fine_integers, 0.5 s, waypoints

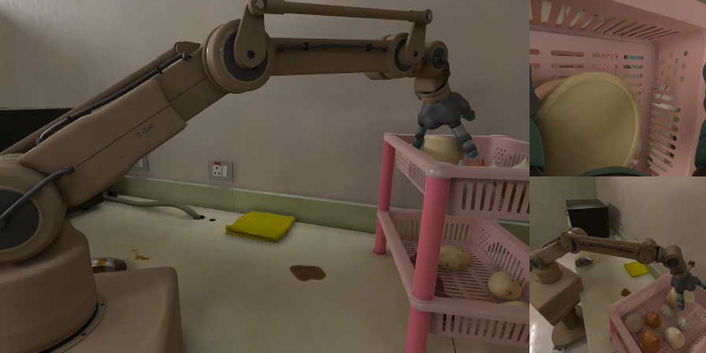R 269 -847 1279, 17 -59 -79, -72 -62 31, 133, tips 0 -81 119, 69 40 119, -70 40 119. Camera -399 -247 1369, 95 -18 -24, -19 -98 0
26873,-84747,127950,23780,-9596,5415,13280,0,-8110,11946,6924,3998,11930,-6967,4022,11928

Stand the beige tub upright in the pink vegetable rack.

26765,-80971,134352,23776,-9595,5418,13280,0,-8048,12002,6526,3799,11933,-6872,4037,11963
